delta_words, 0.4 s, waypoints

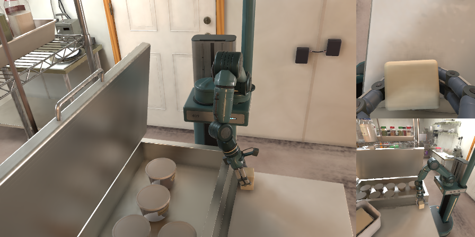R 194 829 899, 41 91 -8, -18 0 -98, 49, tips 0 -35 122, 10 28 123, -10 28 123. Camera 1776, -4 52 85, 100 7 0

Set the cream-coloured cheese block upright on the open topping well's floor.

R left 2 up 52 away 1 cw 11 close 15t500509499i500493499m500493499
